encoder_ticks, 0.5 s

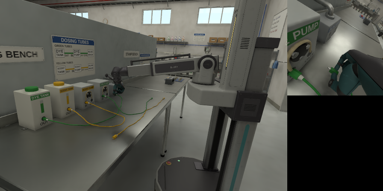R joints 8 80 154 -30 -77 110, 696 -174 61, 23 9 -97, -28 -95 -16, 0, tips 19 36 105, 20 58 104, 7 32 69, -8 29 64, -17 31 57. Torso joints 682. Base. Camera 354 1099 443, 8 -96 -27, -99 -10 6
2136,2956,154,1706,1175,3297,0,19,36,105,20,58,104,7,32,69,-8,29,64,-17,31,57,682,0,0,2048

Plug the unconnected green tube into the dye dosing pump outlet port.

2137,2954,155,1703,1177,3297,0,19,45,96,20,52,101,7,32,69,-8,29,63,-16,31,57,682,0,0,2048
